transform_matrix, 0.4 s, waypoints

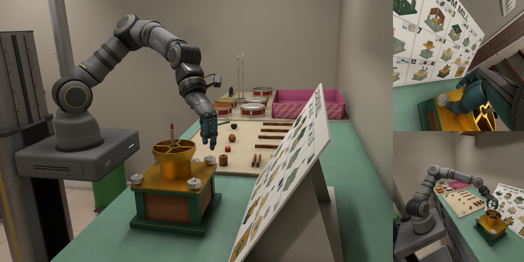R 524 -169 955, 3 -5 -100, 53 -85 5, 22, tips 12 15 105, 13 63 105, 6 36 62. Base. Camera 710 -876 1203, -28 92 -29, 96 27 -6
matrix: 0.847 0.532 0.028 0.524 0.532 -0.845 -0.046 -0.169 -0.001 0.054 -0.999 0.955; gripper: 0.022; thumb: 0.012 0.015 0.105; index: 0.013 0.063 0.105; middle: 0.006 0.036 0.062
base: 0.000 0.000 0.000

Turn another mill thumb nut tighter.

matrix: 0.648 0.761 0.004 0.524 0.761 -0.648 -0.005 -0.195 -0.002 0.006 -1.000 0.992; thumb: 0.013 0.015 0.104; index: 0.013 0.064 0.105; middle: 0.006 0.036 0.061
